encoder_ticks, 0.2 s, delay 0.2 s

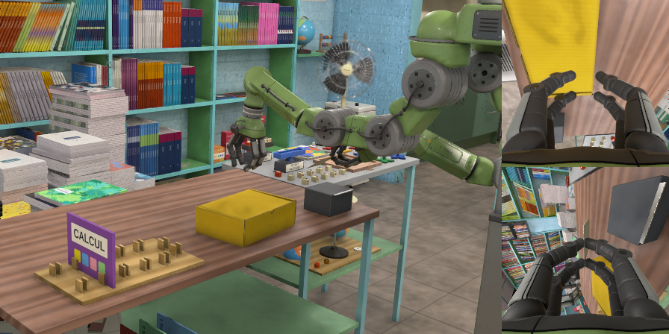R joints -22 -47 39 122 129 67 15, 477 -162 202, 90 -13 -42, -42 6 -91, 0, tips 18 -7 146, 18 4 146, -18 5 146, -18 -7 146. L joints -12 36 38 38 131 131 -39, 670 72 185, 14 -1 -99, 99 -6 14, 28, tips 18 22 147, 18 -22 146, -18 -22 147, -18 22 147. Torso joints 716. Base. Camera -393 1678 675, 53 -81 -25, -83 -55 4
1798,1514,2494,3437,3514,2813,2216,0,18,-7,146,18,4,146,-18,5,146,-18,-7,146,1906,2455,2483,2479,3541,3535,1606,28,18,22,147,18,-22,146,-18,-22,147,-18,22,147,716,0,0,2048

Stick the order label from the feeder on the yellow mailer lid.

1720,1683,2540,3278,3465,2896,2190,0,18,1,143,18,-6,141,-18,-5,141,-18,6,140,1906,2454,2485,2480,3540,3536,1605,29,18,22,147,18,-22,147,-18,-22,147,-18,22,146,716,0,0,2048
